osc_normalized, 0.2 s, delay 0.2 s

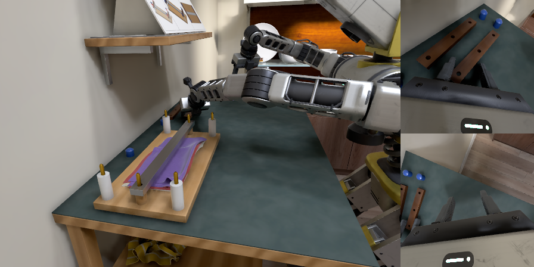R 429 -415 123, 25 -35 -90, -82 -58 0, 60. L 618 -213 17, 41 -69 -60, -86 -51 0, 54. Base. Camera 335 738 342, 23 -89 -39, -97 -23 -3

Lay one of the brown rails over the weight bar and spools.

[0.000, 0.000, 0.000, 0.000, 0.000, 0.000, -0.08, -0.051, -0.011, 0.002, 0.000, 0.000, 0.000, 0.13, 0.000, 0.000, 0.000]
